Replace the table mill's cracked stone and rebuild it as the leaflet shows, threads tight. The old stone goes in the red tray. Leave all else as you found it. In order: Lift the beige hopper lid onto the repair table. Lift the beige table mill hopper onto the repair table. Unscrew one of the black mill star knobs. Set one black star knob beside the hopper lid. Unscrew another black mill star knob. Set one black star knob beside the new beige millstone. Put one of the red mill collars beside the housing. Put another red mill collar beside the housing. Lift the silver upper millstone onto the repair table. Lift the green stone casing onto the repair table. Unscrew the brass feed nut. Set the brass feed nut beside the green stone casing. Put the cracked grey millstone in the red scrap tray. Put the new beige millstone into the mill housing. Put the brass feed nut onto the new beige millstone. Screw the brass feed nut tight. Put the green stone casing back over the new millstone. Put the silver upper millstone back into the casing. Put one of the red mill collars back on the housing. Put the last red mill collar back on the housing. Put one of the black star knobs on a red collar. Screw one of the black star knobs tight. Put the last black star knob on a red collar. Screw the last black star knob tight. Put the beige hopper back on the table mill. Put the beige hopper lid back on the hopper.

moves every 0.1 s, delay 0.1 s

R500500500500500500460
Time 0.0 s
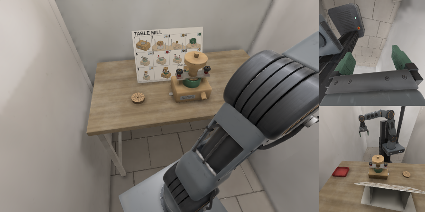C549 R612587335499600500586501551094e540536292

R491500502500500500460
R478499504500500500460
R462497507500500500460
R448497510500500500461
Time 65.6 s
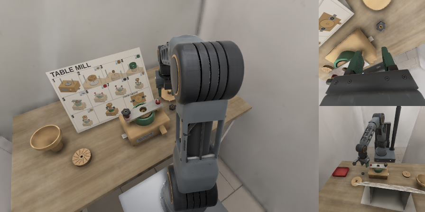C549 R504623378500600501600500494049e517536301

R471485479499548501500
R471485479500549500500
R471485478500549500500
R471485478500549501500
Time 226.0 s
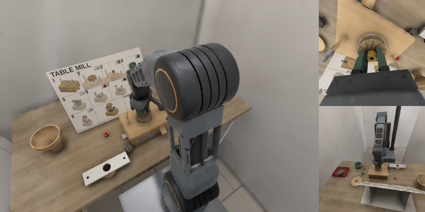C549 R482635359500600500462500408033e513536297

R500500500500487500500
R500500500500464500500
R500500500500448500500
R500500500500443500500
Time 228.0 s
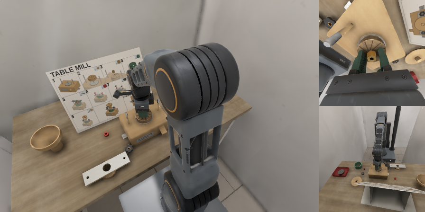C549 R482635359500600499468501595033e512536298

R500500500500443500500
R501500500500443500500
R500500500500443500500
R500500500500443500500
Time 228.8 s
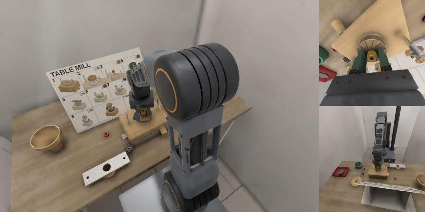C549 R482635359500600500401500487033e512536298

R500500500500500500467
hold
hold
hold
hold
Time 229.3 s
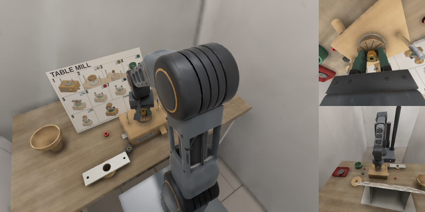C549 R482635359500600500401500487023e512536298

hold
R500500500500504500500
R500500500500524500500
R500500500500546500500
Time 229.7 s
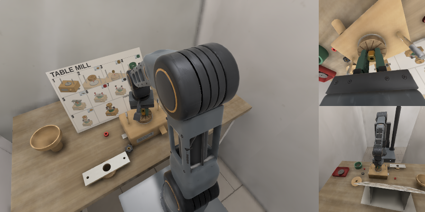C549 R482635359500600500400500502019e513536298

R500500500500555500500
R500500500500557500500
R500500500500558500500
R500500500500557501500
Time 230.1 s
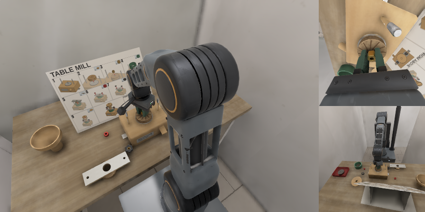C549 R482635359500600500428500570019e512536298

R500500500500557501500
R500500500500558500500
R500500500500558500500
R500500500501557501500
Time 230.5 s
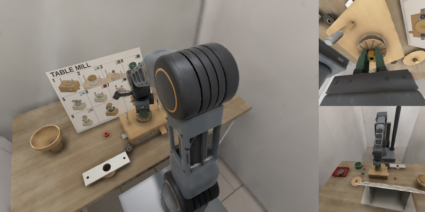C549 R482635359500600499507500600019e512536298

R500500500501557501500
R500500500500558500500
R500500501500558500500
R500500501501557501500
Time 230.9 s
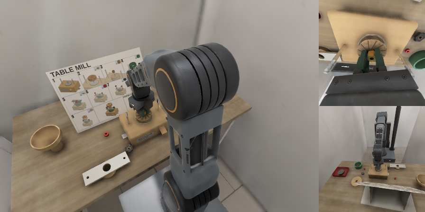C549 R482635359500600500581500559019e512536298

R500500501501557501500
R500500501500557500500
R500500501500558500500
R500500501501558501500
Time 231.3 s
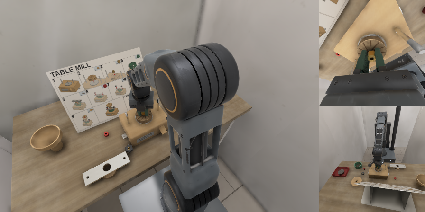C549 R482635359500600500597500476019e512536298

R500500501501557500500
R500500501500557500500
R500500500501558501500
R500500500501557501500
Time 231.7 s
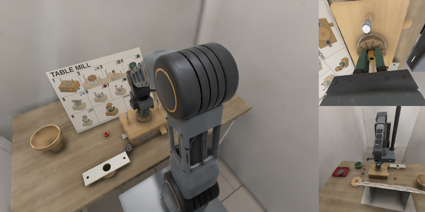C549 R482635359500600500544500410019e512536298

R500500500500557500500
R500500500500554500500
R500500500501533500500
R500500500501511500500
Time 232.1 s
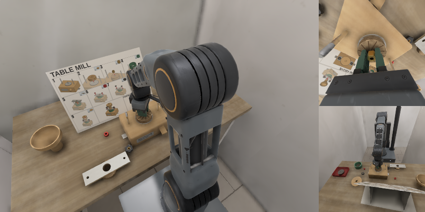C549 R482635359500600500466500406019e512536298

hold
hold
R500500500501500500514
hold
hold
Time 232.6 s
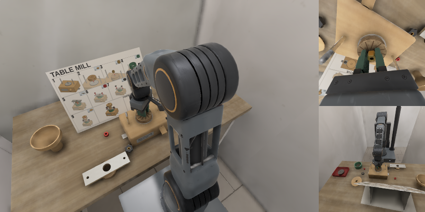C549 R482635359500600500462500408020e512536298

hold
R500500501500496500500
R500500501500476500500
R500500500500454500500
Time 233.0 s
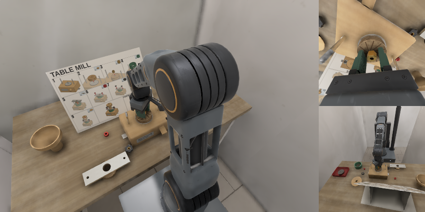C549 R482635359500600500469500405033e512536298

R500499499500444500500
R500499500500443500500
R500500500500443500500
R500500500500443499500
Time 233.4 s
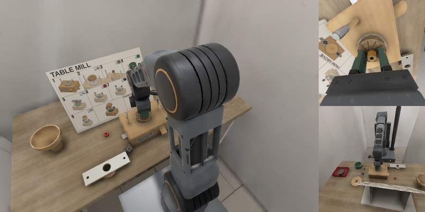C549 R482635359500600500549500413033e513536297

R500500500500443499500
R500500500500442500500
R500500500500442500500
R500500500500443500500
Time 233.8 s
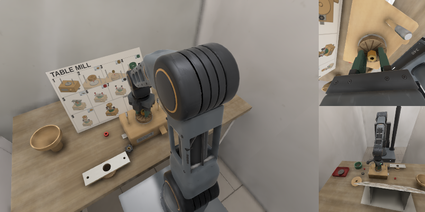C549 R482635359500600500598500482033e513536297

R500500500500443499500
R500500501500443499500
R500500500500442500500
R500500500500443500500
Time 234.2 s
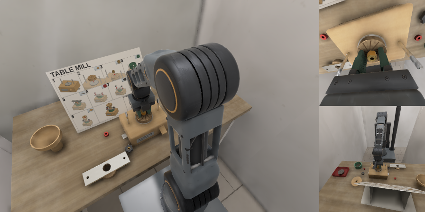C549 R482635359500600500577500563033e513536298

R501500500500443499500
R500500500500443499500
R500500500500442500500
R500500500500442500500
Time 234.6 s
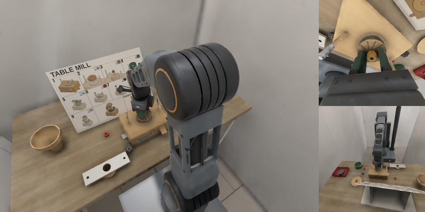C549 R482635359500600500490500600033e513536298

R500500500500443500500
R500500500500443499500
R500500500500443499500
R500500500500443500500
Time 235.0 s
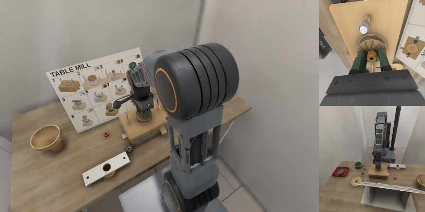C549 R482635359500600500424500565033e512536298

R500500500500443500500
R500500500500446500500
R500500500500466500500
hold
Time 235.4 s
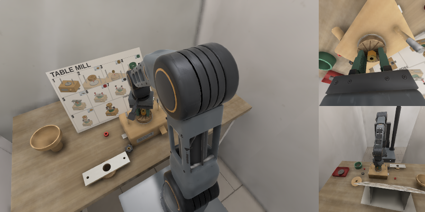C549 R482635359500600500401500488033e512536298

hold
hold
R500500500500500500467
hold
hold
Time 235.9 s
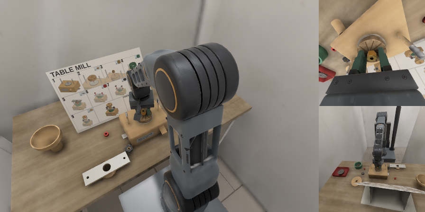C549 R482635359500600500401500486032e512536298

hold
hold
hold
hold
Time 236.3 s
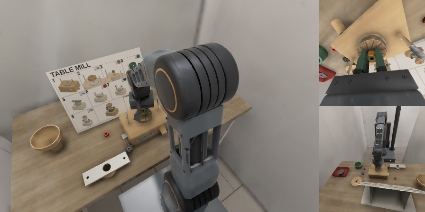C549 R482635359500600500401500487019e512536298

hold
R500500500500513500500
R500500500500536500500
R500500500500552500500
R500500500500557500500
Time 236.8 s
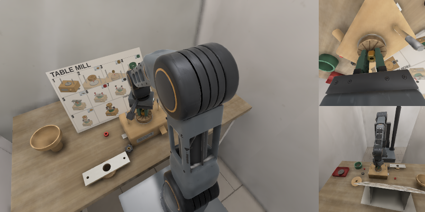C549 R482635359500600500406500533019e512536298

R500500500500557501500
R500500500500557501500
R500500500500557501500
R500500500500558501500
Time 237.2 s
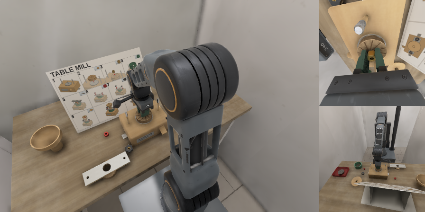C549 R482635359500600500464501593019e512536298

R499500500500558501500
R499500500501557501500
R499500500501557501500
R500500500500557501500
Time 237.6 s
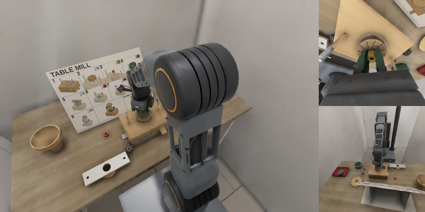C549 R482635359500600500548500588019e512536298

R500500501500558501500
R500500501501558501500
R500500501501558500500
R500500501501557500500
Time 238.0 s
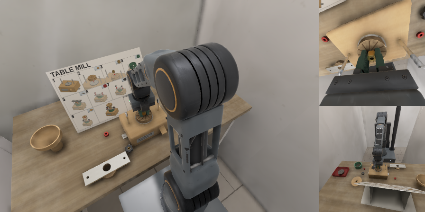C549 R482635359500600500598500518019e512536298

R500500501501557500500
R500500501501557500500
R500500501501557500500
R500500501501557500500
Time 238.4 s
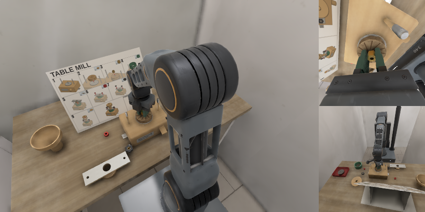C549 R482635359500600500578500437019e512536298

R500500501501558500500
R500500501501558500500
R500500501501557500500
R500500500501557500500
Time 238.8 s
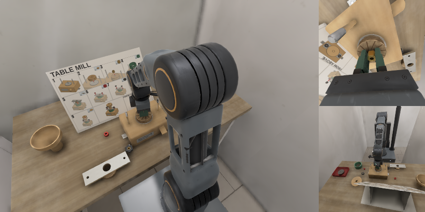C549 R482635359500600499502499400019e512536298

R500500500501545500500
R500500500501521500500
R500500500501505500500
hold
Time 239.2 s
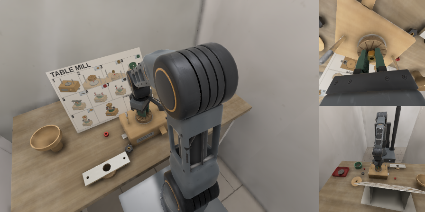C549 R482636359500600499462500408019e512536298

hold
R500500500501500500514
hold
hold
hold
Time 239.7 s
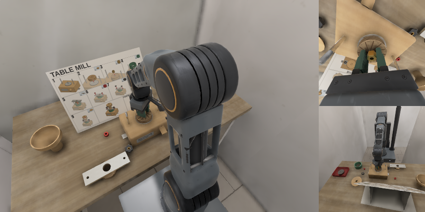C549 R482636359500600500462500408033e512536298

hold
hold
R500500500500487500500
R500500500500464500500
R500500501500448500500
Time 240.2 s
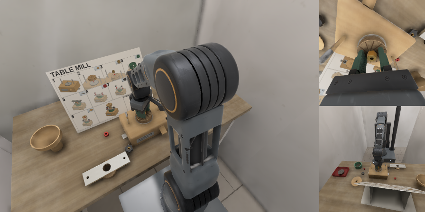C549 R482636359500600500476500403033e512536298

R500499501500443500500
R500500500500442499500
R500500500500443499500
R500500500500443500500
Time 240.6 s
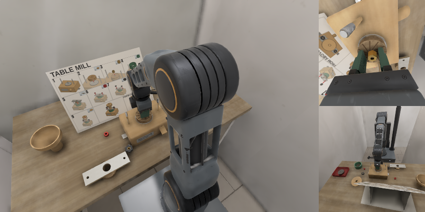C549 R482635359500600500558500419033e512536298

R500500500500443500500
R500500500500442500500
R500500500500442499500
R501500500500443499500
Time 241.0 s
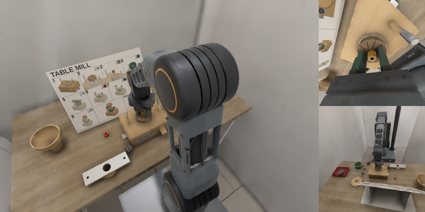C549 R482635359500600500600500503033e512536298

R500500500500443500500
R500500500500443500500
R500500500500442499500
R500500500500442499500
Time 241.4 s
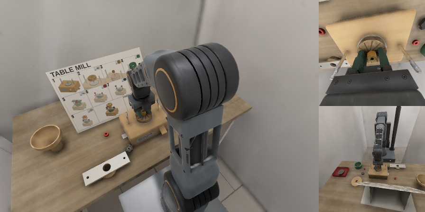C549 R482635359500600500561500579033e512536298

R500500500500443500500
R500500500500443500500
R500500500500443500500
R500500500500443499500
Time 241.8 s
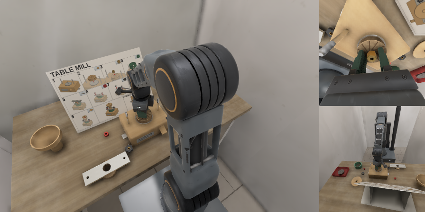C549 R482636359500600500490500600033e512536298

R500500500500442499500
R500500500500443500500
R500500500500443500500
R500499500500443500500
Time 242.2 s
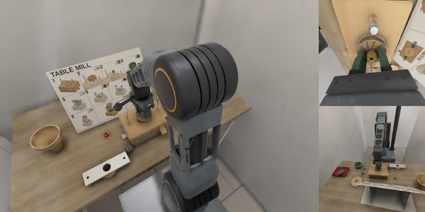C549 R482636359500600500418500557033e512536298

R500499500500442500500
R501500500500456500500
R501500500500479500500
R500500500
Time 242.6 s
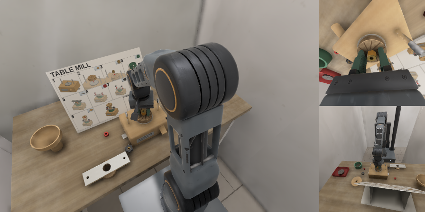C549 R482635359500600500401500488033e512536298

hold
hold
R500500500500500500467
hold
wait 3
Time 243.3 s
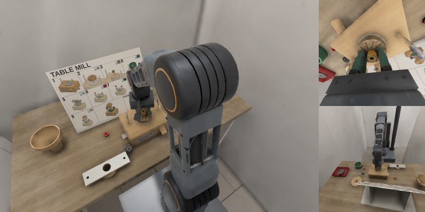C549 R482635359500600500401500486030e512536298

hold
hold
hold
R500500500500512500500
